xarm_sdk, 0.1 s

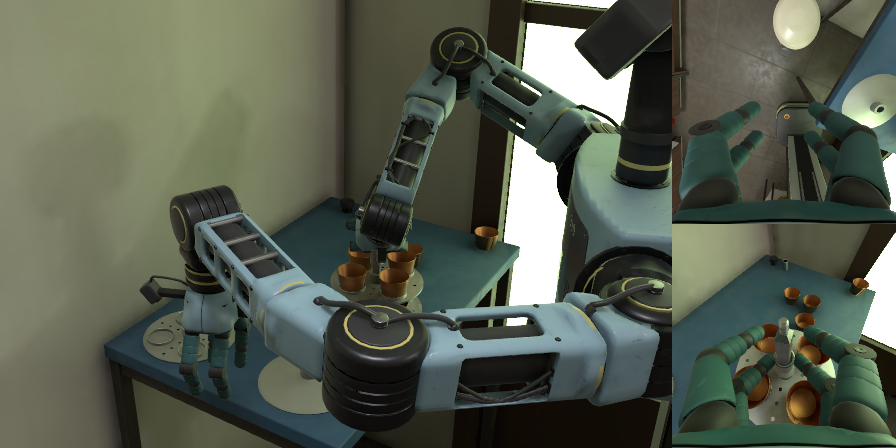R 414 -312 173, 16 -81 -57, -98 -20 0, 40, tips 19 -28 131, 19 28 131, -19 18 132, -19 -18 132. L 553 150 202, 0 0 -100, 0 -100 0, 49, tips 19 33 131, 19 -32 131, -19 -32 131, -19 32 131. Base. Camera 247 927 825, 17 -88 -45, -98 -19 0
right.set_servo_cartesian([413.5, -312.5, 173.1, -179.6, -55.3, -79.0])
right.set_gripper_position(305)
right.move_thumb(18.6, -28.0, 131.2)
right.move_index(18.6, 28.2, 131.0)
right.move_middle(-18.6, 17.8, 132.5)
right.move_ring(-18.6, -17.5, 132.2)
left.set_servo_cartesian([552.6, 149.6, 202.2, -179.9, 0.1, 0.0])
left.set_gripper_position(371)
left.move_thumb(18.6, 32.7, 131.3)
left.move_index(18.6, -32.2, 131.3)
left.move_middle(-18.6, -32.4, 131.1)
left.move_ring(-18.6, 32.2, 131.3)
base.move(0.0, 0.0, 0.0)

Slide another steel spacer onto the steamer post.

right.set_servo_cartesian([412.5, -312.5, 153.5, -179.4, -54.9, -78.9])
right.set_gripper_position(306)
right.move_thumb(18.6, -27.7, 131.0)
right.move_index(18.6, 27.6, 130.5)
right.move_middle(-18.6, 4.3, 127.6)
right.move_ring(-18.6, -3.9, 127.2)
left.set_servo_cartesian([552.2, 149.4, 202.4, -179.9, 0.1, 0.1])
left.move_thumb(18.6, 32.1, 130.9)
left.move_index(18.6, -32.6, 131.4)
left.move_middle(-18.6, -32.6, 131.4)
left.move_ring(-18.6, 32.6, 131.4)
base.move(-0.2, -0.1, 0.0)
